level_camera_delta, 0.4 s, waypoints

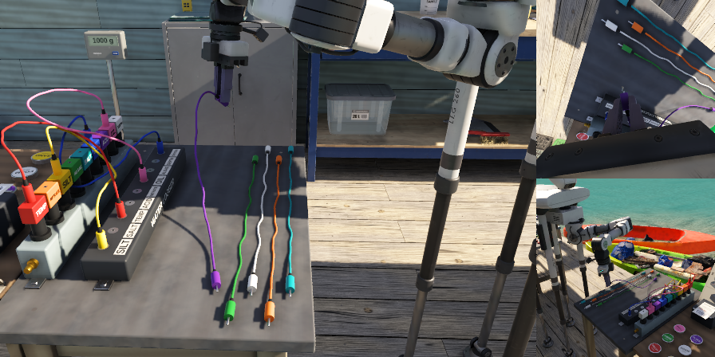R -104 304 983, -9 99 -9, 63 -1 -78, 12. Base. Camera 479, 0 46 89, 100 1 0

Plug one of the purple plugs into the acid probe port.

R451462463483535528488 B500500500
